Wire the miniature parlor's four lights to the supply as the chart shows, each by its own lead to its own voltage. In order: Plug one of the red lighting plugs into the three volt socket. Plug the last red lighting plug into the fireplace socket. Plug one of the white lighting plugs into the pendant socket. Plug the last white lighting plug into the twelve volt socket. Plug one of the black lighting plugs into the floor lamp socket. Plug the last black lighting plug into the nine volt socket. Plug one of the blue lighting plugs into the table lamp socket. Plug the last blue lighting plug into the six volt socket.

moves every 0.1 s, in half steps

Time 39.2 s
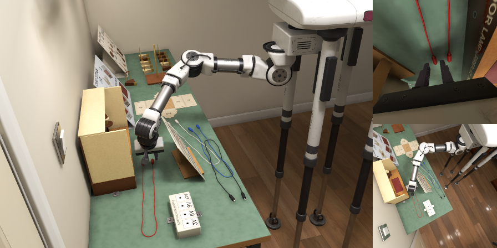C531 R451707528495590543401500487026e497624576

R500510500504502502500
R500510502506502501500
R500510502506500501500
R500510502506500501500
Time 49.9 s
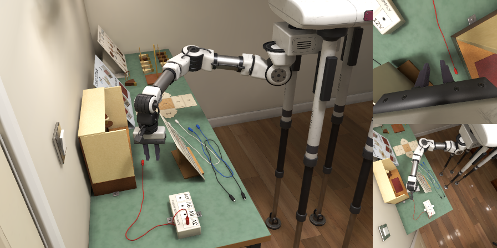C531 R456687503499600502400499503027e497620583

R455548586534462503500
R455550584534462503500
R453548576532466505500
R456546567526472504500
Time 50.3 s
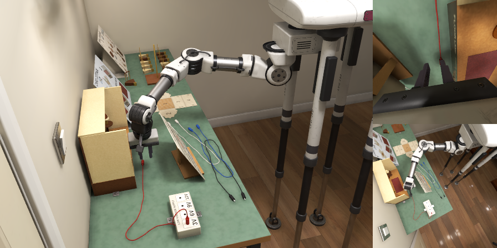C531 R446698521493597524403499476027e497623582

R466536549520480504500
R473524534514488503500
R485512517508492503500
R493504507
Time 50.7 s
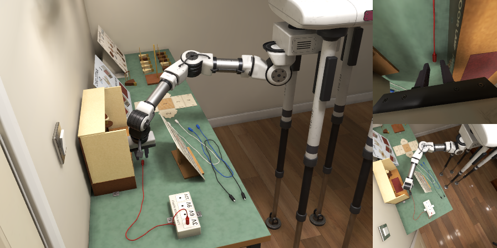C531 R441703527489594532406500467027e497625581

R498500502502500500500
hold
hold
hold
hold
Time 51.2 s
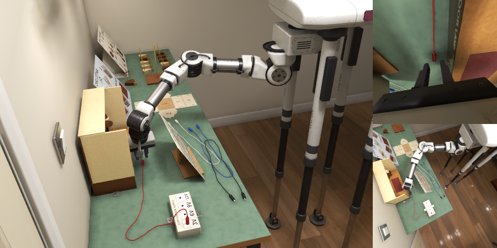C531 R441703528489594533405500468027e497625581

R500502500494504499500
R500506502486510497500
R500512502480514494500
R500520502476516494500
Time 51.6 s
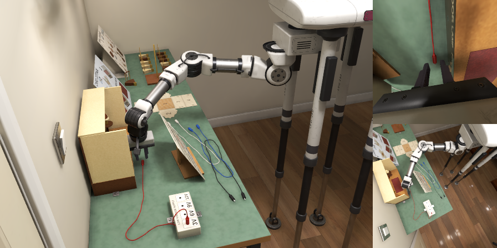C531 R441705528494597523403500475027e496627584

R500526502474518494500
R500526502476518496500
R500526502480514496500
R500524502486510499500
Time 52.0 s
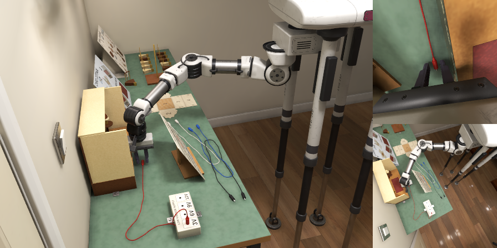C531 R441710528499600507401500487027e497632592

R500522500492506499500
R500516500
R500510500
hold
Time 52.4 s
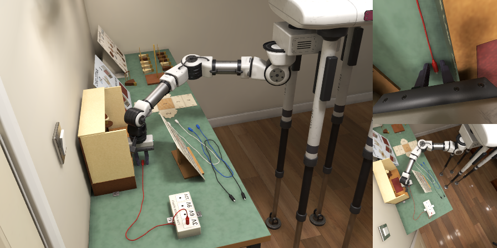C531 R441713528499600505401500489027e497634594

hold
R500506500500500500473
hold
hold
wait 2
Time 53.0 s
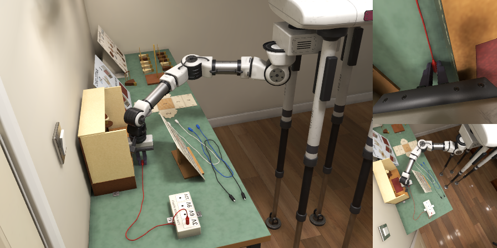C531 R441713528499600504401500489011e497634594

hold
hold
hold
R504498500502488500500
R506486501502476498500
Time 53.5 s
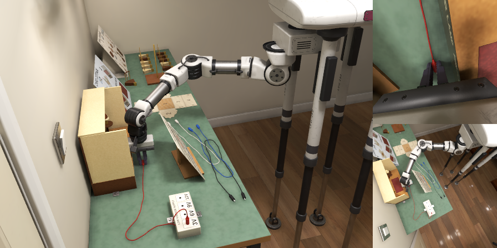C531 R441712528499600505401500483011e497633594

R506470501500464498500
R506460499500454496500
R504458498502446496500
R502462496503444494500
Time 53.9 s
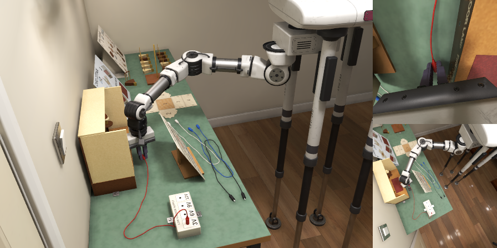C531 R442704528499600506414502449011e497630595

R502466496503444494500
R500472496503442494500
R500480496504442494500
R498488496507442493500
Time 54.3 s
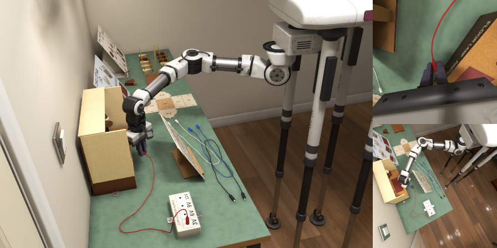C531 R442698527501600508444507417011e497627593

R498498496509442493500
R498506496508442495500
R500516498510444497500
R500524500510446499500
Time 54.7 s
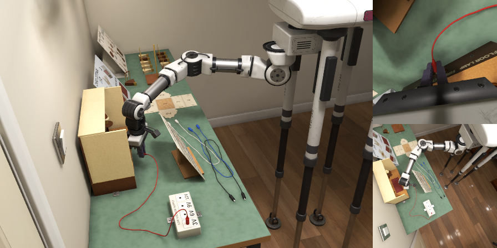C531 R442701527499599516484515402011e497628589

R502528500508452501500
R504528500506460501500
R506526501506466503500
R506522501504472502500
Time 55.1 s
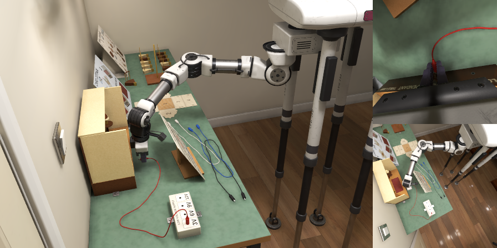C531 R443706526492598519514520403011e497629589

R504516500502480502500
R502512502500486502500
R502508502500492500500
hold
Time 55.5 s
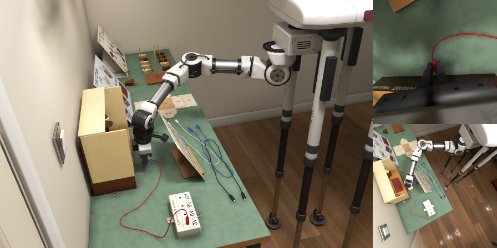C531 R444709527490598519522521405011e497630590

hold
hold
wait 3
R488498503
R473496506
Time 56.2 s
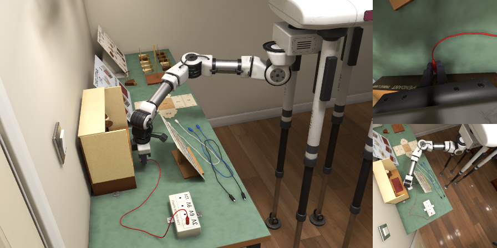C531 R442708527490598519522521405011e497630590

R471498506
R476500502
R480500498
R482500494
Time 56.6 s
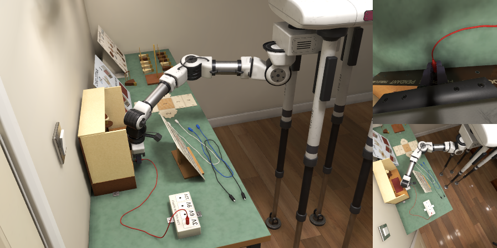C531 R437708528491598519522521405011e496631587

R480500494
R478500494500500500500
R480500496
hold
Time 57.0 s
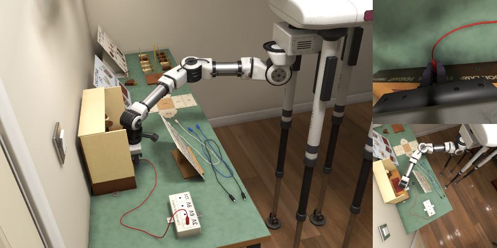C531 R435708527492598520522521405011e496632583

hold
R498500500
R504500500
R506500501
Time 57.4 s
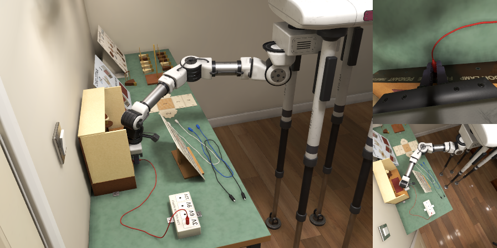C531 R435708527490598519522521405011e496632585

hold
hold
R500498500500500500500
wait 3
R502498500500500500513
hold
hold
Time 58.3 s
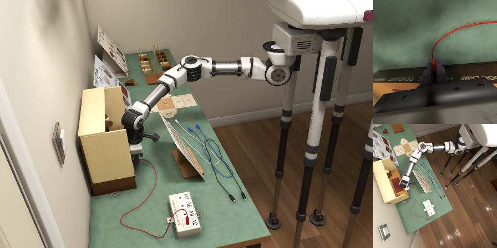C531 R435708527490598519522521405011e496632585

hold
R500500500
hold
hold
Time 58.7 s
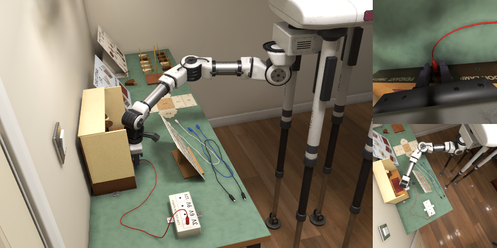C531 R435708527490598519522521405024e496632585

hold
R504480496500500498503
R510458495500504498500
R517440509496514500500
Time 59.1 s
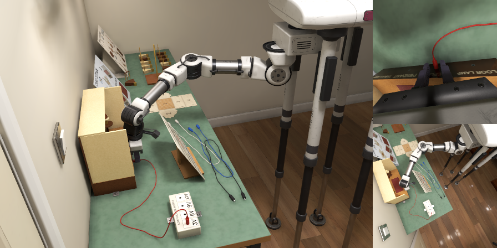C531 R437702527491598519520520404027e496629585

R521436534492526501500
R523446562488536503500
R525462582488540503500
R526474593488540505500
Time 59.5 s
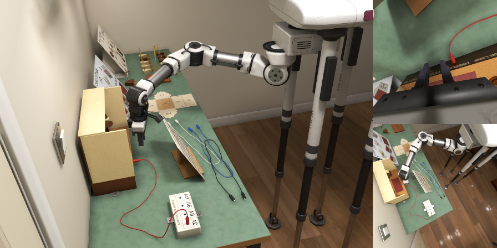C531 R442691541493599513493512401027e500622602

R526484593487540507500
R528492593491540507500
R530500591493540507500
R530508591497540510500
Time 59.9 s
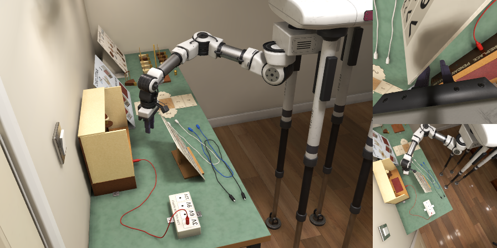C531 R448690561489599509463504407027e509618623

R532514591499542512500
R534520591501542512500
R536526591505544510500
R536528591507546511500
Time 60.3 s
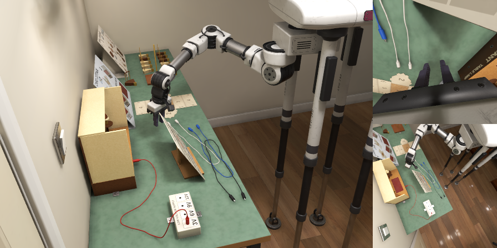C531 R456695581484597516434501424027e521615638

R536530591507546511500
R535530587509542509500
R531528579509538507500
R527522562508532505500
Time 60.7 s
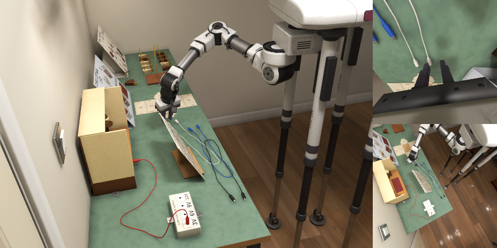C531 R463701600484595526414500448027e529614646

R520516546506524503500
R510508527504514502500
R505504512502506500500
hold
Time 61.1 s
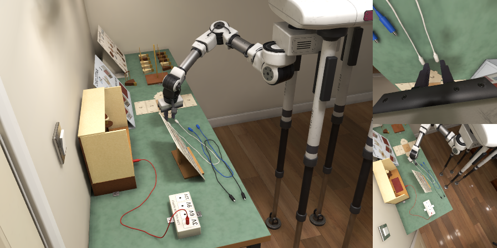C531 R465703605486594530410500456027e532613648

hold
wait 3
R496514502500496500500
R494528503500492500500
R494536503498492500500
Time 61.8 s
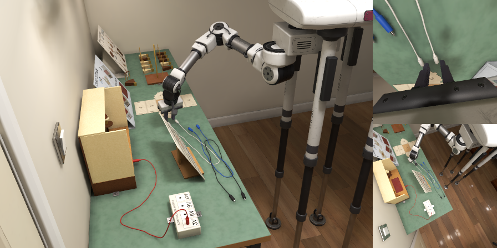C531 R464706605485594530411501454027e531615648

R494536503
R496528502500498502500
R498518500
R500510500
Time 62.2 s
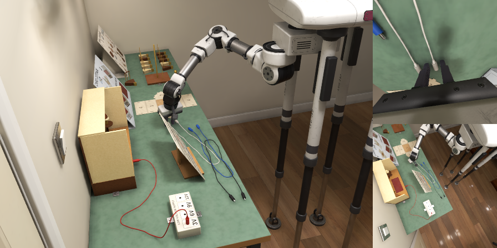C531 R464712606484594529412500452026e530619648

hold
hold
R500504500500500498474
hold
hold
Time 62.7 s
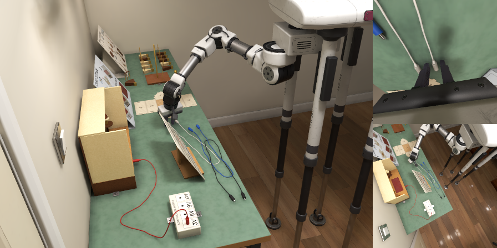C531 R464712606484594529412500452026e530619648

hold
hold
hold
hold
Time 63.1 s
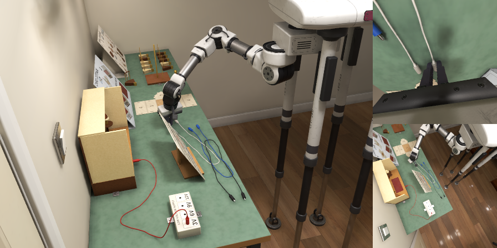C531 R463712605484594529412500452011e530619648

hold
hold
hold
hold
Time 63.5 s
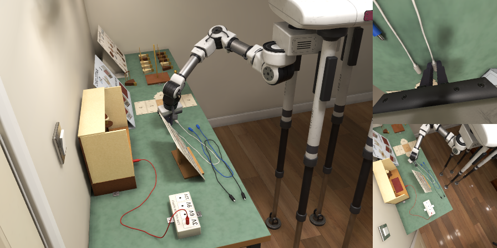C531 R463712605484594529412500452011e530619648

hold
R497486492500492502500
R490466481498484504500
R481442466493476507500
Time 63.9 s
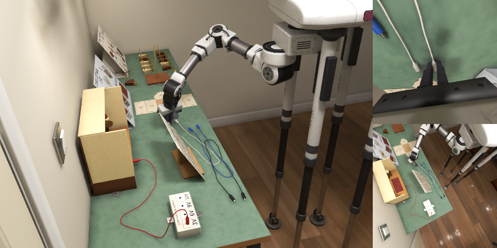C531 R462709603481594527416498447011e530617648

R476432454491470509500e516476505
R471438441489462511500e512486505
R466452433487454511500e506494503
R464466427485450511500e500512504
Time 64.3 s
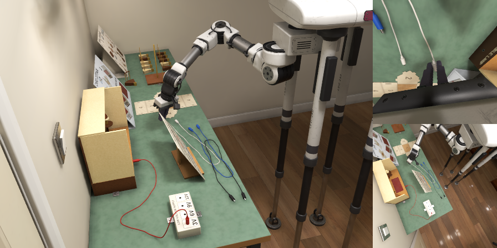C531 R456696591468594512434487426011e533613648

R462480425483450513500e494528503
R462492425481450510500
R462498425481450508500
R464504425479450506500
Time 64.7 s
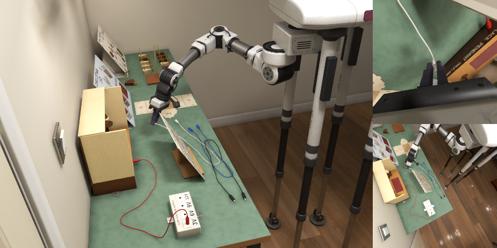C531 R448693574461591486468472409011e530620648

R466510425478450504500
R466522425478450504500
R466532425480452502500
R472542433484460501500
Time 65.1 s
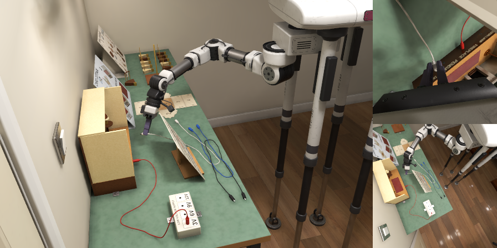C531 R440697558470586458503457410011e523635644

R478548448488470501500
R487540463490480499500
R492528475494488499500
R495516488498494500500
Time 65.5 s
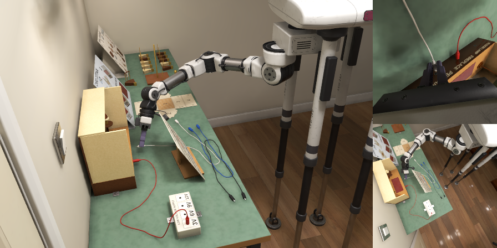C531 R437705549478582447518450415011e518647638

R498508496
R500502500
hold
hold
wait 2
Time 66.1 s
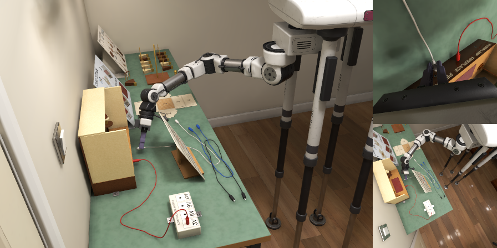C531 R436706548479582447519450415011e518648638

R490502505500498500500
R481504508
R480504504498498498500
R482502500
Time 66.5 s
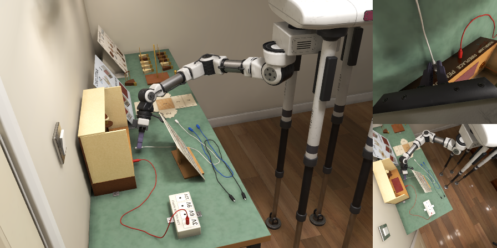C531 R433707550480582446519450416011e517649636

R484500499
R482500496502500502500
R478500496
R476500496
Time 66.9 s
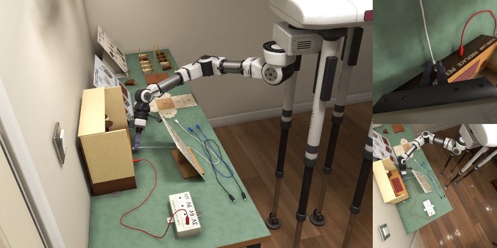C531 R431707549481583447520450416011e514649633

R478500496
hold
hold
R496500500
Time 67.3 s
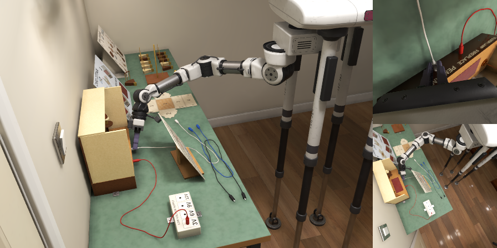C531 R429707549481583447520450416011e514649632

R504500502
R506500503
hold
hold
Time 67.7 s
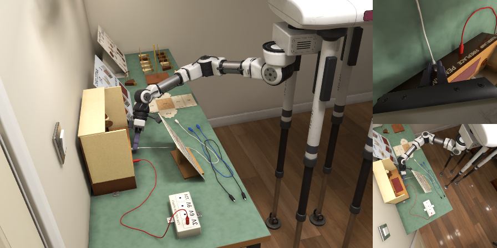C531 R429707549479582447520450416011e515649633

hold
hold
R500500500500500500500
hold
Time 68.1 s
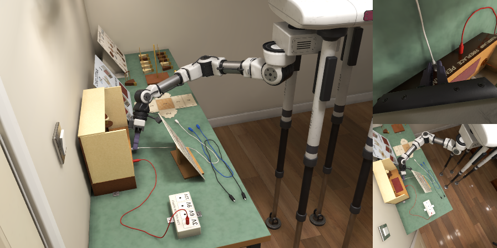C531 R429707549479582447520450416011e515649633

hold
hold
R502500500500500500512
hold
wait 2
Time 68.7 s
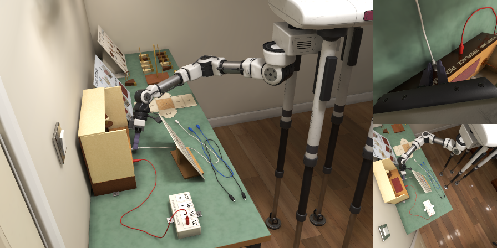C531 R430707549479582446520450416019e515649633

hold
hold
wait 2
R507482515500500498504
R515466533502502498500
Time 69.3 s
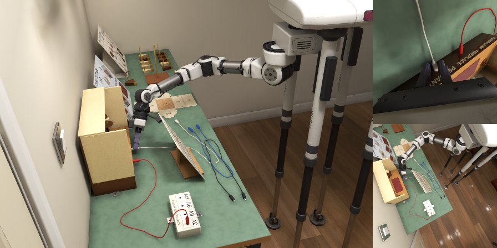C531 R430706550480582447520450416023e515649634

R524458550506514501500
R535462561512528501500
R544476568516540501500
R550488572518546502500
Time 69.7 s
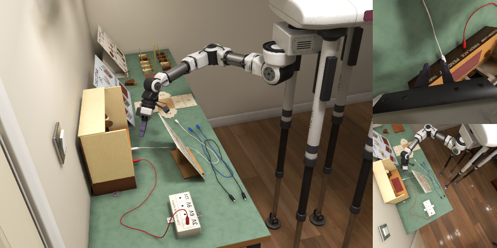C531 R438698563470586458503457410027e524637645

R550496572520548500500
R552500571520548496500
R552504569519548494500
R554506571519550494500
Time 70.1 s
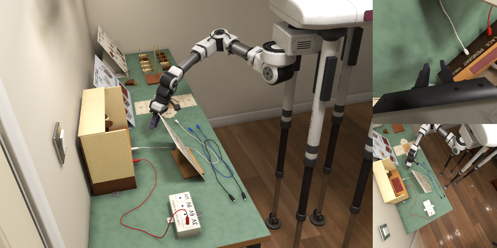C531 R449698578461591484469471409027e533622651

R554506571519550492500
R554508571517550489500
R554508571515550489500
R556510569515550489500
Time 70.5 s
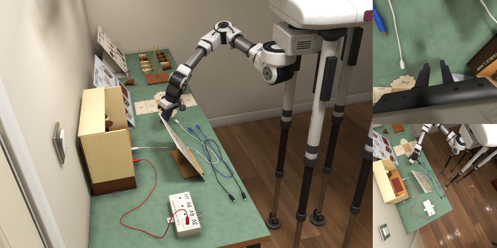C531 R461700594466593510436485425027e537614652

R553510565513548487500
R549510560511544487500
R540508548507534489500
R529506535505526490500
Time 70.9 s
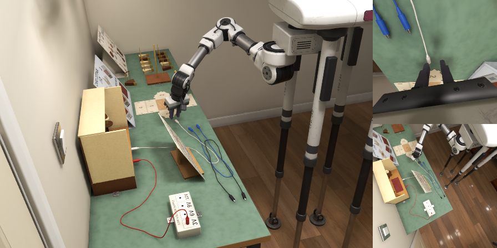C531 R472702607480594527414496448027e540611653

R516504521504516494500
R507504509
R502502502500502498500
R500500500
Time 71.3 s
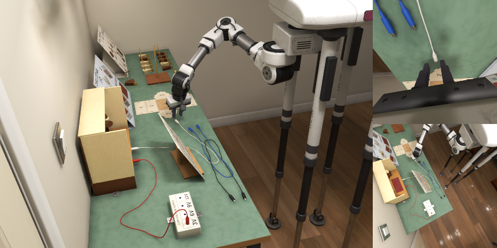C531 R474703610485594530411500455027e540611652

R498500498500500500500
hold
R500500500
hold
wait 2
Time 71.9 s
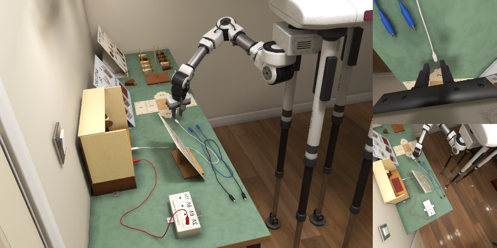C531 R474703610485594530411500455027e540611652

R500504500508500505500
R498508502517500509500
R498518504527498512500
R497526506531498515500
